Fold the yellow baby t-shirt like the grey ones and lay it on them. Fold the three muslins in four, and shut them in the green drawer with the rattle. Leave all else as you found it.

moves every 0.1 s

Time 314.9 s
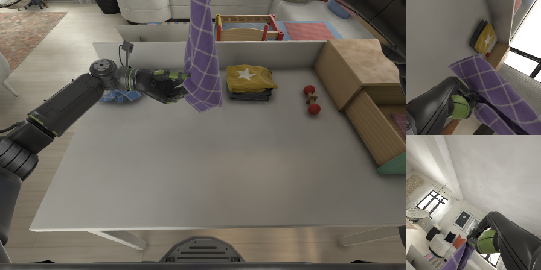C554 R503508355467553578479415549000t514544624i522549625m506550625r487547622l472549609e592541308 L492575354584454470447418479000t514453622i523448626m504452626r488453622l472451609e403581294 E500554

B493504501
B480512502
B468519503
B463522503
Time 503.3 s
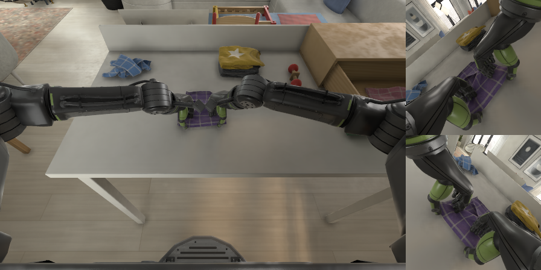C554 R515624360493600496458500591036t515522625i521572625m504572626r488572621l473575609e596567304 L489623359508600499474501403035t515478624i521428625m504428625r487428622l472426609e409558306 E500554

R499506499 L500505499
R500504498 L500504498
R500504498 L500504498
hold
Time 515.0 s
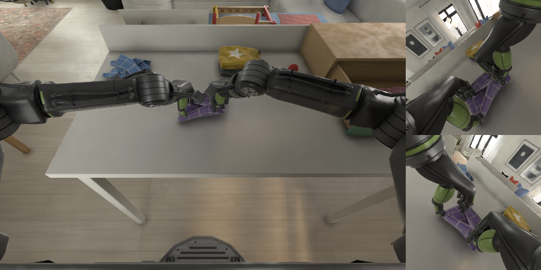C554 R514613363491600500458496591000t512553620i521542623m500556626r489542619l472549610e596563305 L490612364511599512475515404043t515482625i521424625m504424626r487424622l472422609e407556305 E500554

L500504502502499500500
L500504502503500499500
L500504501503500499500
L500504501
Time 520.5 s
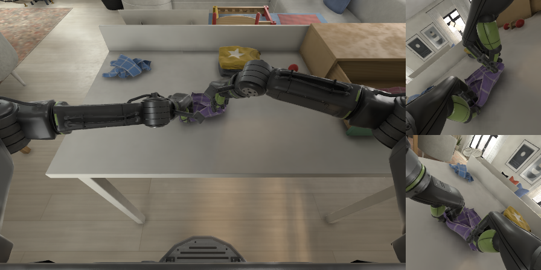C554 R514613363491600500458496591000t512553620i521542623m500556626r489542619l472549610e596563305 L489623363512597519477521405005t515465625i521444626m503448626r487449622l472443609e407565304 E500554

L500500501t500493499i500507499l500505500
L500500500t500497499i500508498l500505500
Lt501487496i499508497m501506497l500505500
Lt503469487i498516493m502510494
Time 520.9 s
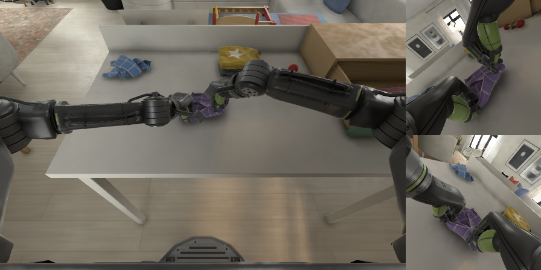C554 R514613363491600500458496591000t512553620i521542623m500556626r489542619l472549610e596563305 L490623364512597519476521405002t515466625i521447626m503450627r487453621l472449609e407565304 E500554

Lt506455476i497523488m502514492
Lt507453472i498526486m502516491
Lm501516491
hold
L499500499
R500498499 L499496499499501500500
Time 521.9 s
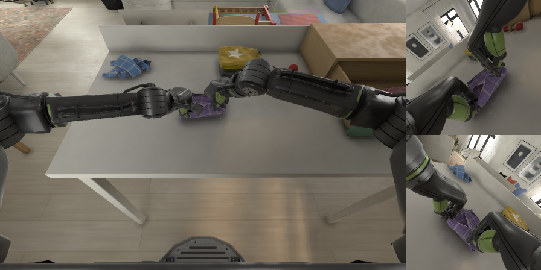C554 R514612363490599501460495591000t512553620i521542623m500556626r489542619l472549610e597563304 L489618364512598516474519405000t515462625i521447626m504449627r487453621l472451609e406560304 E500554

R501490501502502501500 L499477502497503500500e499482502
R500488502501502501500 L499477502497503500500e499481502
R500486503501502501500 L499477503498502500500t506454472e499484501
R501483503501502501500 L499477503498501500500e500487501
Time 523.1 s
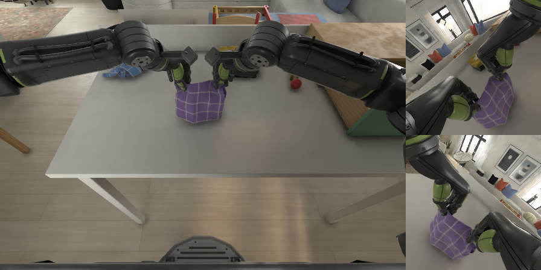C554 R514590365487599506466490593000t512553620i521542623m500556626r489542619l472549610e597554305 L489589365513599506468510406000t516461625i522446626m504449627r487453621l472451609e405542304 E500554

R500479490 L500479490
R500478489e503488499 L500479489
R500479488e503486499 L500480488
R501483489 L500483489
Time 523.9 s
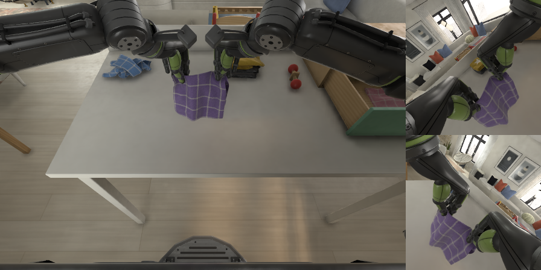C554 R514578359487599506466490593000t512553620i521542622m500556626r489542619l472549610e599547305 L489578359513599506468510406000t516461625i522446626m504449627r487453621l472451609e403536302 E500554

hold
hold
hold
hold
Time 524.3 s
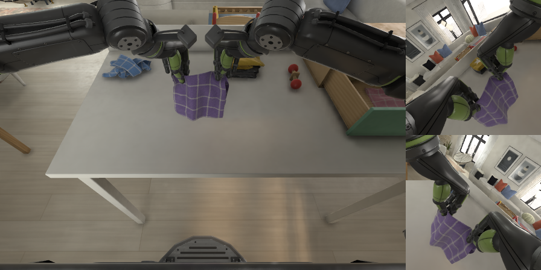C554 R514578359487599506466490593000t512553620i521542622m500556626r489542619l472549610e599547305 L489578359513599506468510406000t516461625i522446626m504449627r487453621l472451609e403536302 E500554

hold
hold
hold
hold
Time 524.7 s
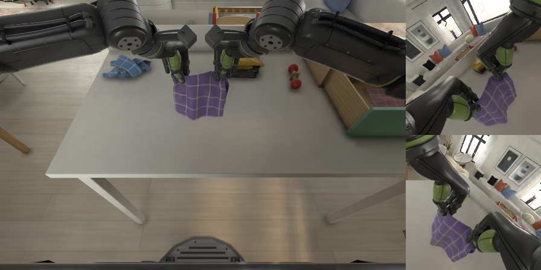C554 R514578359487599506466490593000t512553620i521542622m500556626r489542619l472549610e599547305 L489578359513599506468510406000t516461625i522446626m504449627r487453621l472451609e403536302 E500554

hold
hold
hold
hold
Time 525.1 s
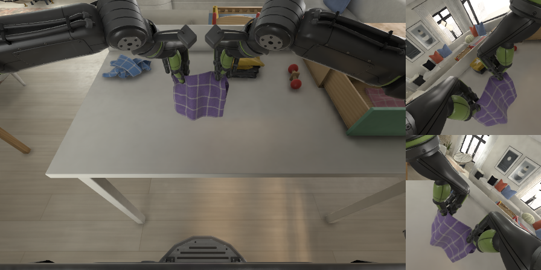C554 R514578359487599506466490593000t512553620i521542622m500556626r489542619l472549610e599547305 L489578359513599506468510406000t516461625i522446626m504449627r487453621l472451609e403536302 E500554

hold
hold
hold
hold
R500493499501500500500 L500492499501500499500
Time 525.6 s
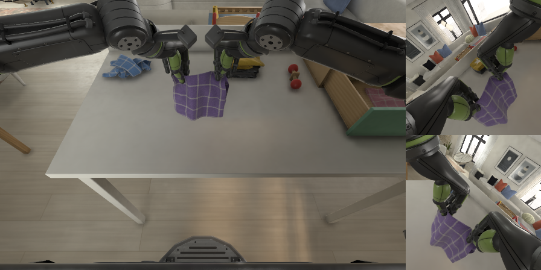C554 R514578359487599506466490593000t512553620i521542622m500556626r489542619l472549610e599547305 L489578359513599506468510406000t516461625i522446626m504449627r487453621l472451609e403536302 E500554

R500486499502500501500 L500485499502501499500
R500478498502500501500 L500477498502501499500
R501473498502499501500 L500473498503501499500
R500470498503499501500 L500470499503501499500
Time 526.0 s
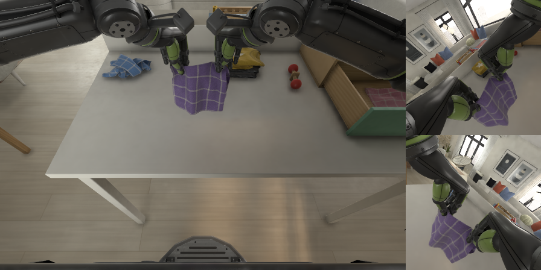C554 R514570359485599509465487593000t512553620i521542622m500556626r489542619l472549610e599544305 L489569359515598509467514407000t516461625i522446626m504449627r487453621l472451609e402533301 E500554

R501470498503499501500 L501469499503501499500
R500470498503499501500 L501470499503501499500
R500470499503500501500 L500470498503502499500e500486496
R500470498503499501500 L500470498503502499500
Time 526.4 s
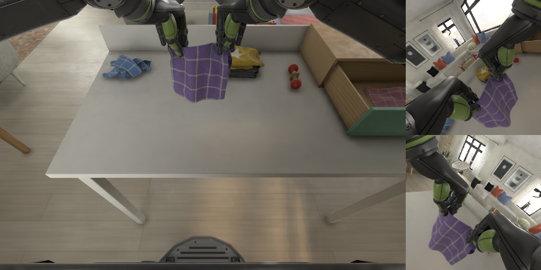C554 R514557359484598513465482592000t512553620i521542622m500556626r489542619l472549610e599539304 L489557359516598513465518408000t516461625i522446626m504449627r487453621l472451609e402528300 E500554

R501471498503499501500 L500470499503501499500
R501471498503499501500 L500471499503501499500
R500472499503500501500 L500471498503501499500
R500476499502500501500 L500476498503501499500
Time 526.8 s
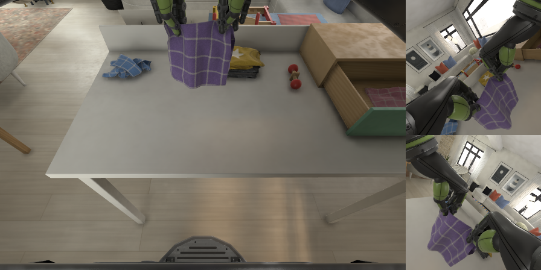C554 R514545359482597517464477591000t512553620i521542622m500556626r489542619l472549610e598534304 L489544359518597517464523410000t516461625i522446626m504449627r487453621l472451609e403524298 E500554

R500483498502499501500e498491499 L500482499
R500491498 L500490499
hold
hold
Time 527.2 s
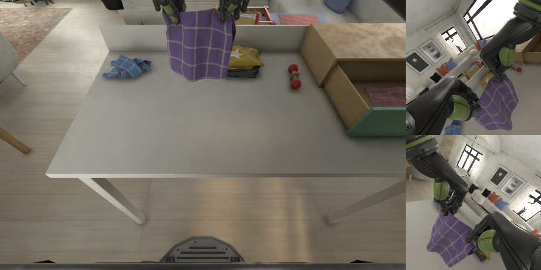C554 R514540359481596519463476590000t512553620i521542622m500556626r489542619l472549610e598531304 L489539359519597518463524410000t516461625i522446626m504449627r487453621l472451609e403522298 E500554

R500499499
hold
hold
hold
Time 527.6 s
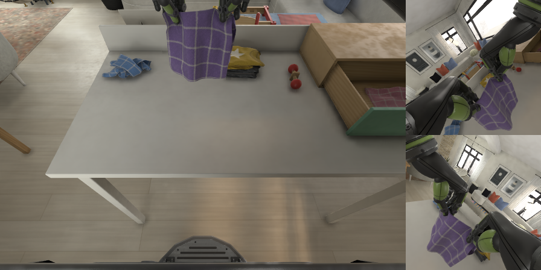C554 R514540359481596519464476590000t512553620i521542622m500556626r489542619l472549610e598531304 L489540359519596518463524410000t516461625i522446626m504449627r487453621l472451609e403522298 E500554

hold
hold
hold
R500503493499501499500 L501503494499499500500
R500507488497501499500 L501508488498499501500
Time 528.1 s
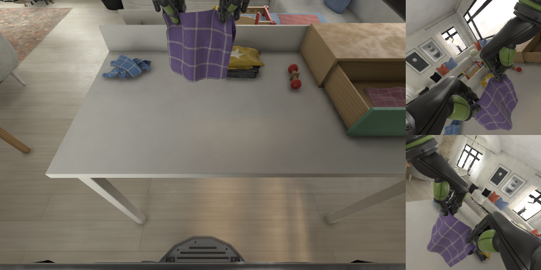C554 R514541358482597518464476590000t512553620i521542622m500556626r489542619l472549610e598531304 L489540358519597518464524410000t516461625i522446626m504449627r487453621l472451609e403522298 E500554

R501512482495501499500 L501514481496499502500
R502517477494502498500 L502517477494498502500
R502519476494502497500 L503519475494497502500e499499499
R502520476494502497500 L502520475494497502500e499497498
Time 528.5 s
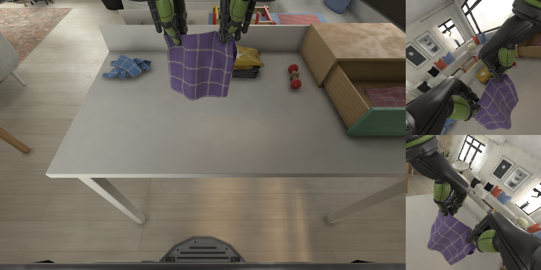C554 R515547351484598512465483592000t512553620i521542622m500556626r489542619l472549610e600533303 L490546351516598512466517408000t516461625i522446626m504449627r487453621l472451609e402522297 E500554

R501520476495501498500 L501520476495499502500e497501498
R500520475 L500520476497499501500
R500520475 L500520475
R500520476 L500520475
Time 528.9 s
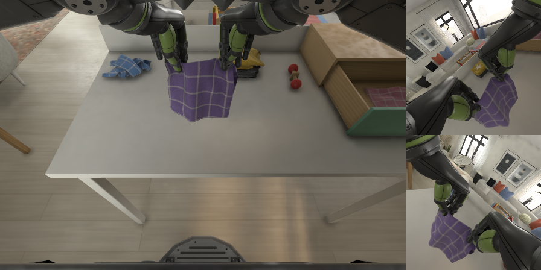C554 R515557339487599507466489593000t512553620i521542622m500556626r489542619l472549610e602536302 L490557339514599507468511406000t516461625i522446626m504449627r487453621l472451609e400523296 E500554

R500521476 L500521475
R500521476e506504496 L500521476
R500521476499500500500e505505497 L500521476499501501500
R500520477 L500520476
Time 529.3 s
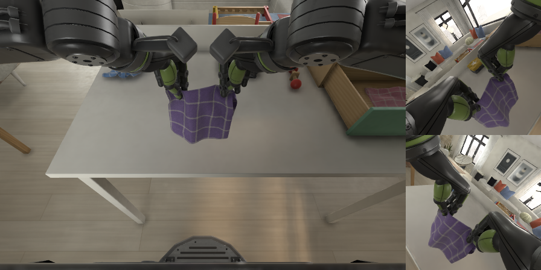C554 R515567329487599506466489594000t512553620i521542622m500556626r489542619l472549610e605539300 L490567329513599507468511406000t516461625i522446626m504449627r487453621l472451609e398527296 E500554

R500517481 L500516481
R500512486 L500512486
R500505492 L500506492
hold
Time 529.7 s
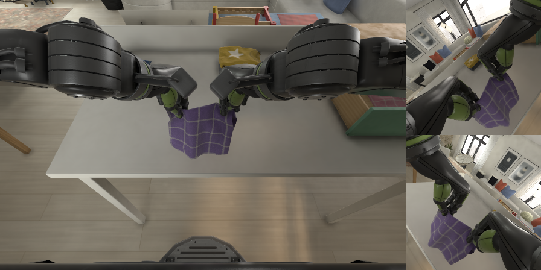C554 R515573323487599506466490594000t512553620i521542622m500556626r489542619l472549610e606541300 L490572323513599507467511406000t516461625i522446626m504449627r487453621l472451609e398529297 E500554

R500499499
hold
hold
hold
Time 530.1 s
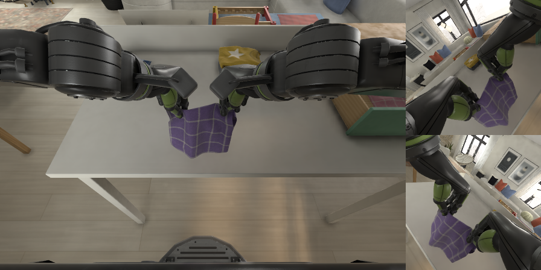C554 R515573323487599506466490594000t512553620i521542622m500556626r489542619l472549610e606541300 L490572323513599506467510406000t516461625i522446626m504449627r487453621l472451609e398529297 E500554

hold
hold
B500497500
B500493500
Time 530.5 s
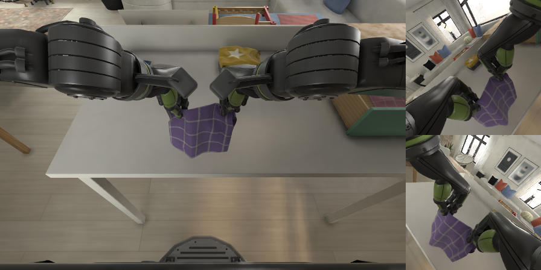C554 R515573323487599506466490594000t512553620i521542622m500556626r489542619l472549610e606541300 L490572323513599506467510406000t516461625i522446626m504449627r487453621l472451609e398529297 E500554

B500487500
B500481500
B500475500
B500469500
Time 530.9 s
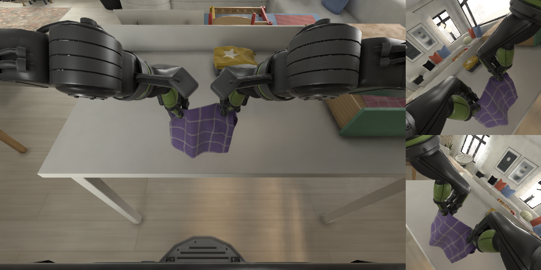C554 R516573323487599506466490594000t512553620i521542622m500556626r489542619l472549610e607541300 L490572323513599506467511406000t516461625i522446626m504449627r487453621l472451609e399529297 E500554

B500464500
B499460500
B499456500
B500451501
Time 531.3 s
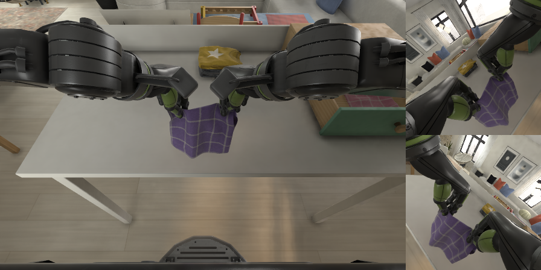C554 R515573323487599506466490594000t512553620i521542622m500556626r489542619l472549610e606541300 L490572323513599506467510406000t516461625i522446626m504449627r487453621l472451609e398529296 E500554

B500447501
B500444500
B500441500
B500438500
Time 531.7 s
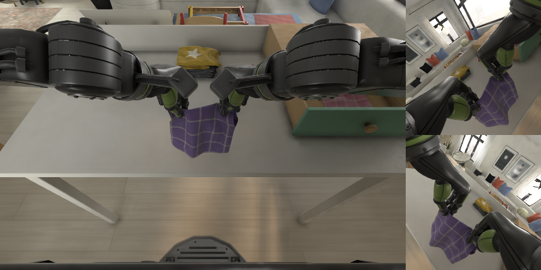C554 R515573323487599506466490594000t512553620i521542622m500556626r489542619l472549610e606541300 L490572323513599506467510406000t516461625i522446626m504449627r487453621l472451609e398529297 E500554

B499436500
B499434500
B499433501
B500432501
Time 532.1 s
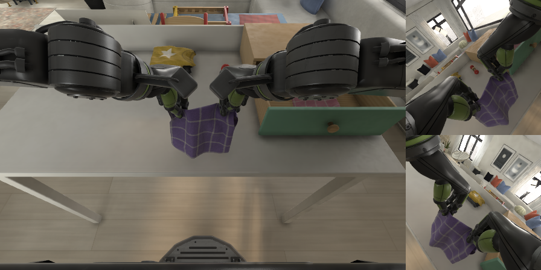C554 R515573323487599506466490594000t512553620i521542622m500556626r489542619l472549610e606541300 L490572323513599506467510406000t516461625i522446626m504449627r487453621l472451609e398529297 E500554

B500432500
B500432500
B499433500
B499435501
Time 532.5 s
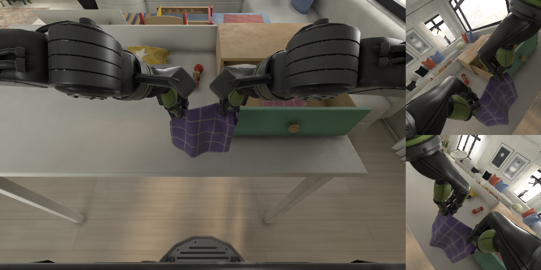C554 R515573323487599506466490594000t512553620i521542622m500556626r489542619l472549610e605541300 L490572323513599506467510406000t516461625i522446626m504449627r487453621l472451609e398529296 E500554

B499436500
B500438500
B500441500
B500445501
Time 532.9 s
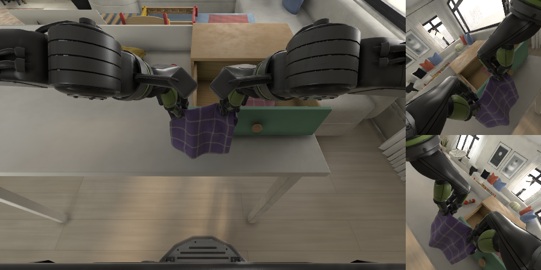C554 R515573323487599506466490594000t512553620i521542622m500556626r489542619l472549610e605541300 L490572323513599507467510406000t516461625i522446626m504449627r487453621l472451609e397529297 E500554

B500448500
B500451500
B500456500
B499461501
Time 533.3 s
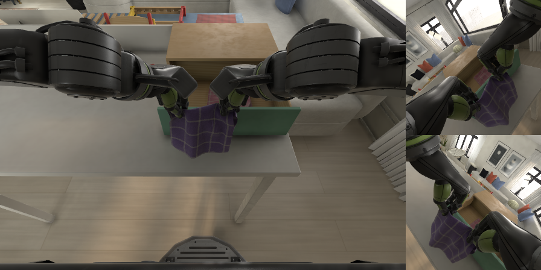C554 R515573323487599506466490594000t512553620i521542622m500556626r489542619l472549610e605541300 L490572323513599506467510406000t516461625i522446626m504449627r487453621l472451609e397529297 E500554

B499465500
B500470500
B500476500
B500482500
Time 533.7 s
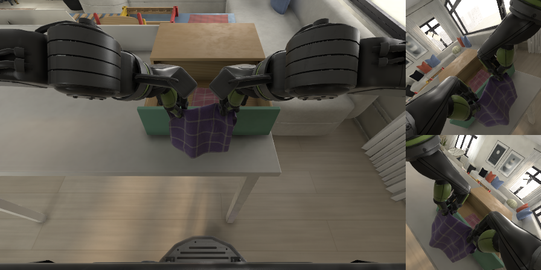C554 R515573323487599506466490594000t512553620i521542622m500556626r489542619l472549610e606541301 L489572323513599507467510406000t516461625i522446626m504449627r487453621l472451609e398529297 E500554

B500488500
B500493500
hold
hold
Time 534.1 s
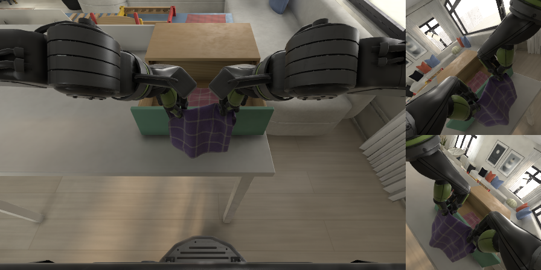C554 R515573323487599506466490594000t512553620i521542622m500556626r489542619l472549610e605541300 L489572323513599506467510406000t516461625i522446626m504449627r487453621l472451609e397529296 E500554

hold
hold
hold
hold
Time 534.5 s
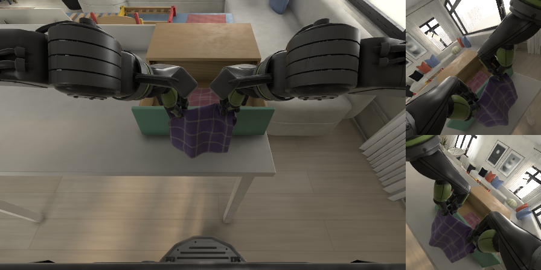C554 R515573323487599506466490594000t512553620i521542622m500556626r489542619l472549610e606541300 L490572323513599506467510406000t516461625i522446626m504449627r487453621l472451609e398529297 E500554

hold
R502501503 L502502503
R504504508 L504504508
R507508515 L507507514
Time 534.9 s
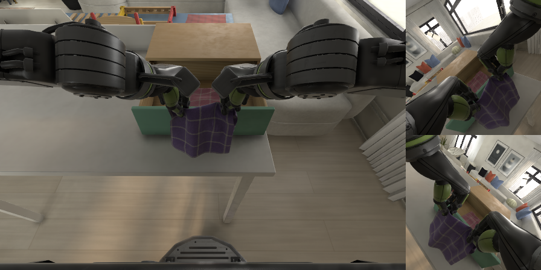C554 R516574325487599506466490594000t512553620i521542622m500556626r489542619l472549610e607542300 L491573325513599506467510406000t516461625i522446626m504449627r487453621l472451609e399530298 E500554

R509510519 L508509519
R509509521 L508510520
R507509521 L507509520
R505508521 L505508521
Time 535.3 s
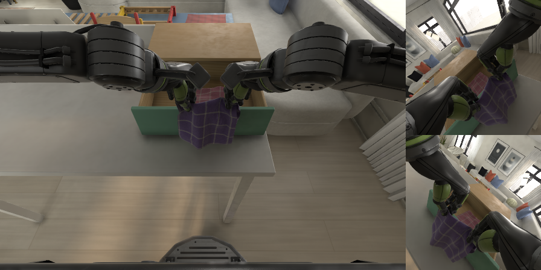C554 R519578334487599505466490594000t512553620i521542622m500556626r489542619l472549610e609546297 L494578334513599506467510406000t516461625i522446626m504449627r487453621l472451609e402533301 E500554

R502507521 L502507521
R501506522 L501506522e505505504
R500506522 L500506523e503503503
R500505523 L500505523
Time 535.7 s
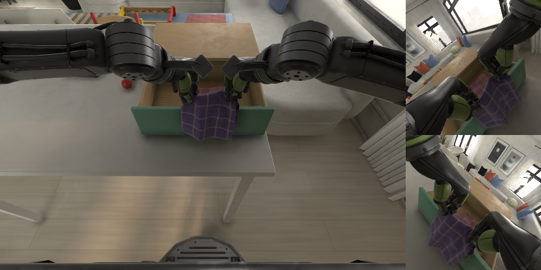C554 R520582344487599505466490594000t512553620i521542622m500556626r489542619l472549610e608549298 L495581344513599506467510406000t516461625i522446626m504449627r487453621l472451609e404535303 E500554

R500504523 L500504523
R500504523 L500504523
R499505523e492501506 L499504523
R500506523e492499506 L499506523
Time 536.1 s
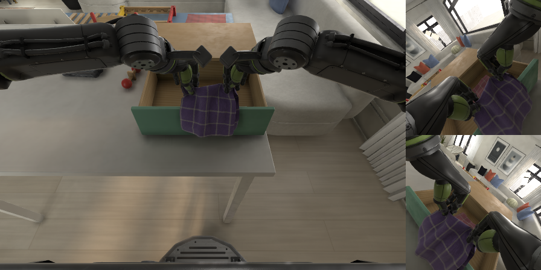C554 R520584355487599505466491594000t512553620i521542622m500556626r489542619l472549610e605550300 L495583355513599506467510406000t516461625i522446626m504449627r487453621l472451609e406537305 E500554

R500506522e493502505 L500507522
R500508521 L500509520
R500509521 L500509520
R500513520 L500513520
